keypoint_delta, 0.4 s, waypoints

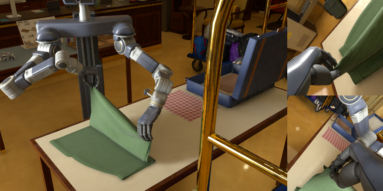R -275 614 1418, 17 98 13, 77 -22 60, 0, tips 13 35 123, 21 46 124, 5 48 126, -13 47 121, -28 49 109. L 7 729 1097, 13 98 -13, 79 -2 61, 0, tips 18 -48 123, 20 -66 124, 3 -60 126, -12 -58 122, -28 -61 109. Base. Camera 866, -1 43 90, 100 2 0

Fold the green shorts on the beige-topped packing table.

R536484528494502495494503494t507535482i496480490m500488493r500500500l500500500 L522491514494502502494501502t503467479i500516495m501514494r500500500l500500500 B500500501
